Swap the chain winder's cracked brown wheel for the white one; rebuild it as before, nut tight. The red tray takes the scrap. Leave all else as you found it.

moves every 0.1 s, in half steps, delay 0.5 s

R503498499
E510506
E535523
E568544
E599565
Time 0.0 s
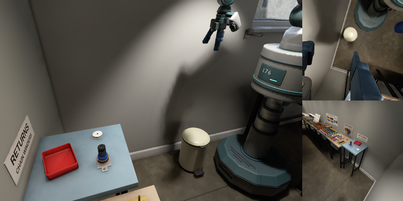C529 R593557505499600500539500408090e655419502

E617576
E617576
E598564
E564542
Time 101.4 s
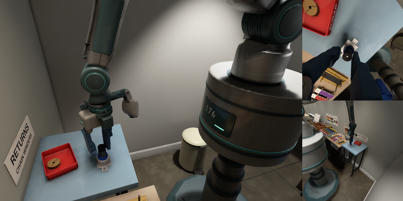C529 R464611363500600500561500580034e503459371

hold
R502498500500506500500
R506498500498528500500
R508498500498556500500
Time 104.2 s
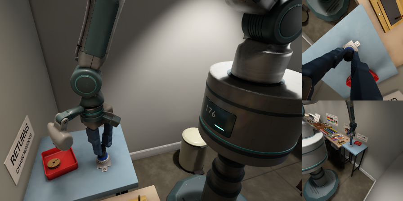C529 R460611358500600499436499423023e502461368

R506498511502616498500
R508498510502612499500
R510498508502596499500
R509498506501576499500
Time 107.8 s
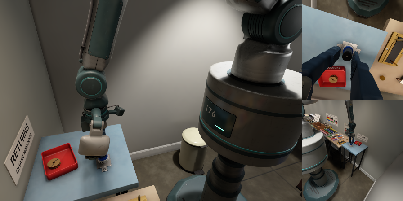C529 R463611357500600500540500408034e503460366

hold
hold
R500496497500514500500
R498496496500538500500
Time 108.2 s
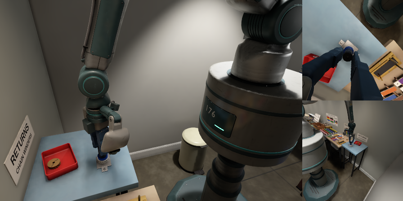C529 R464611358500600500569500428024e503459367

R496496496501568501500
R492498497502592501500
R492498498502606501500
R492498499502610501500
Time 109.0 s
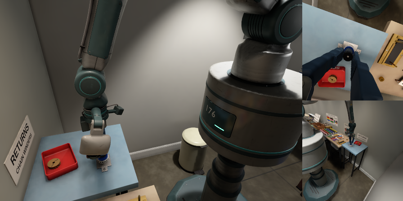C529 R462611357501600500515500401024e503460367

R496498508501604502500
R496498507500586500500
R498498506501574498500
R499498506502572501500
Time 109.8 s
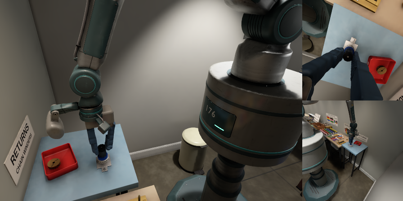C529 R459611359500600500405500470024e502461369

R503496506502556500500
R503496501502530499500
hold
hold
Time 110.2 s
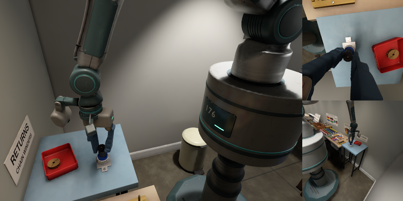C529 R459611361500600500402500519024e502461370

R503496501500520500500
R503496503500538500500
R505498504500548500500
R505498504500544500500
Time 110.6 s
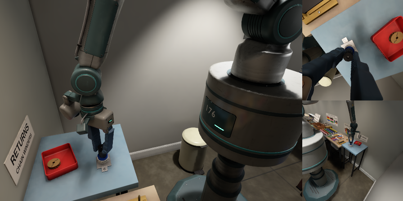C529 R459611361500600500409500542024e502461370

R504498502500530500500
hold
hold
hold
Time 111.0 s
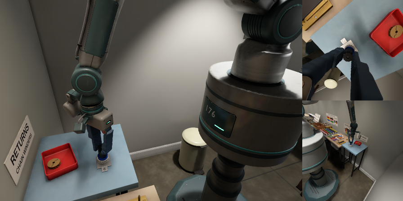C529 R459611362500600500420500559024e502461370

R500496497500500500512
hold
hold
R503498500
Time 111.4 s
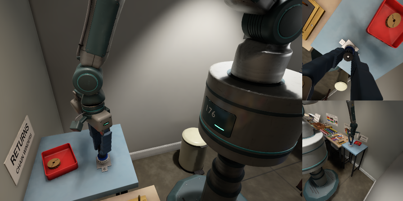C529 R460611362500600500428500569024e502461370

hold
hold
R501486501
R499470504
R504446504500488500500
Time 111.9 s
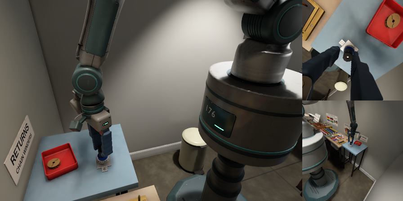C529 R459611362500600500428500569036e502461370

R513430502500470500500
R524434500500444500500
R533448500500424500500
R538458500499416498500
R538460502499416498500
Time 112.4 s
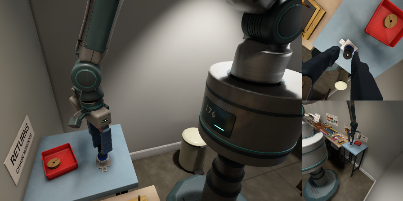C529 R459606363500600500426500567036e504456371

R533464502500426500500
R528470499500440500500
R522478499500458498500
R514486500498472498500
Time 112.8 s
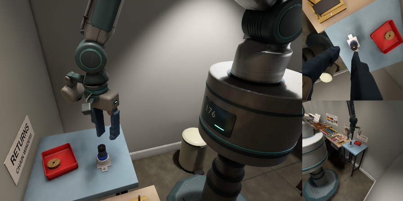C529 R465594363500600500403500524036e511446372

R508492502498486500500
R504496501500496500500
hold
hold
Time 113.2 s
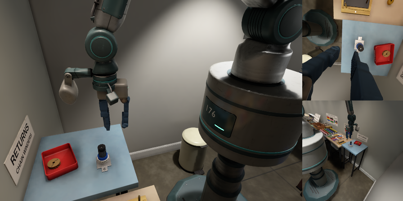C529 R470588363500600500402500482036e516440372

hold
hold
hold
hold
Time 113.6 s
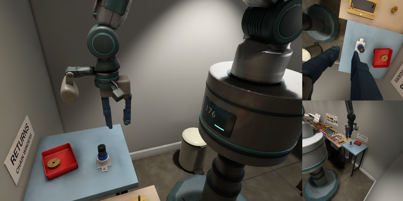C529 R471587363500600500404500473036e517439373

hold
hold
hold
hold
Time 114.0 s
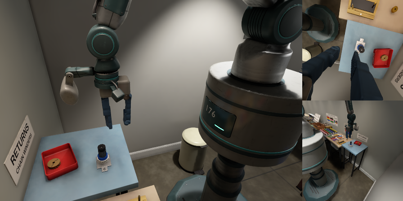C529 R471587363500600500404500473036e517439373

hold
hold
hold
hold
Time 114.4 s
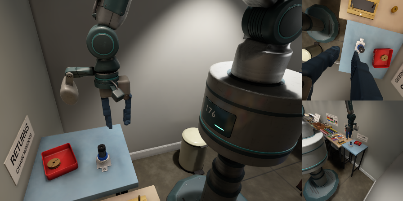C529 R471587363500600500404500473036e517439373

done
